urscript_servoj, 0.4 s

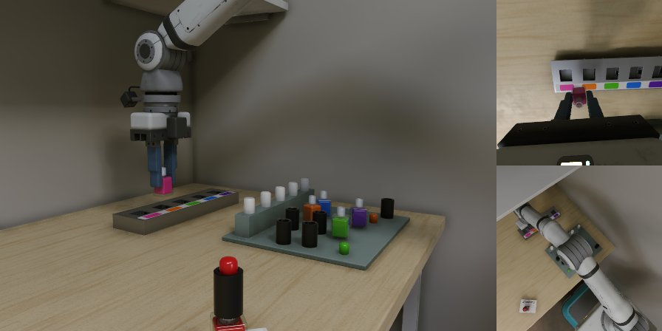R joints 0 60 62 0 58 0, 760 1 88, 0 0 -100, 1 -100 0, 27. Torso joints 520. Camera 239 583 225, 50 -85 -14, -86 -51 1
servoj([-0.0029, 1.0503, 1.0818, -0.0048, 1.0077, -0.0047])
rq_move(193)
set_torso([0.520])

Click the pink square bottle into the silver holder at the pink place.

servoj([-0.0437, 1.1583, 0.8980, -0.0013, 1.0777, 0.0796])
rq_move(255)
